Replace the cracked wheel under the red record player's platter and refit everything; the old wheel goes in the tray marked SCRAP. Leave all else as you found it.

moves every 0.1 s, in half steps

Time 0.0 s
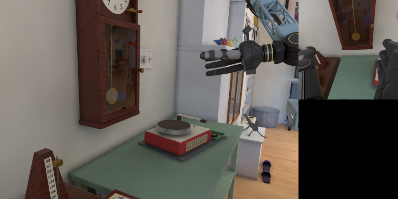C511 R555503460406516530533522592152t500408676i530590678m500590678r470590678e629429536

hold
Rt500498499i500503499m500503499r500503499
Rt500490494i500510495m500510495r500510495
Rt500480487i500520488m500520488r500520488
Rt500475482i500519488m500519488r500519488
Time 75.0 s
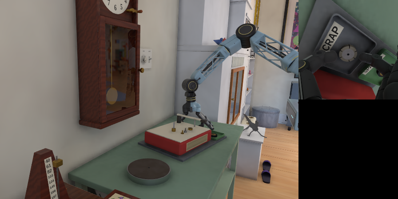C511 R573611597512599498597488479049t500463659i530619662m500535661r470617664e650467612

R503470496r500509492
R517458485r500508493
R533458468500502500500i500501499r500505496
R554470448
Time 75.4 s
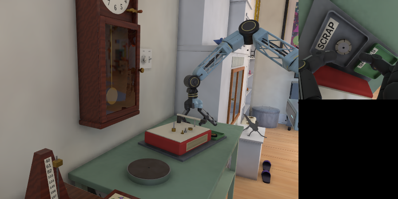C511 R576604594512599498597488479049t500462659i530624658m500535661r470624658e654460610

R569486433501504502500
R575496431501504506500
R570498435502504513500
R561498444502502513500
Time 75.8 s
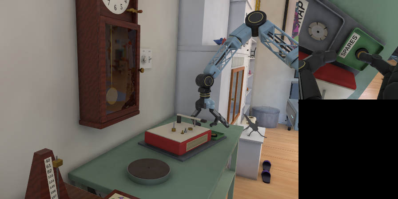C511 R590602581506600499597494476049t500462659i530624657m500535661r470625657e660448603

R552498451501500511500
R536498464499500507500
R523500479500500504500
R511500490
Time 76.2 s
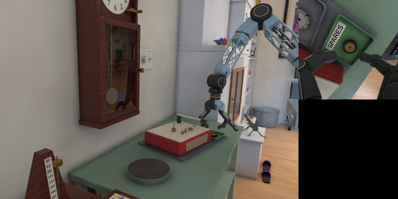C511 R598602573500600500597500476049t500462659i530624657m500535661r470625657e663441598

hold
hold
hold
R502514504498496496500
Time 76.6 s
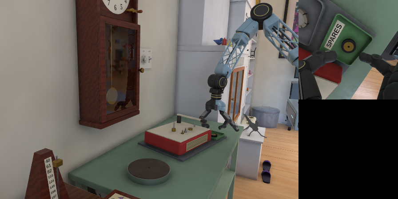C511 R599602573500600500597500476049t500462659i530624657m500535661r470625657e663441597

R503528505498492492500
R502540504498490487500
R500542500497492486500t500502499m500499499
R500538500496494488500t500505499m500495499
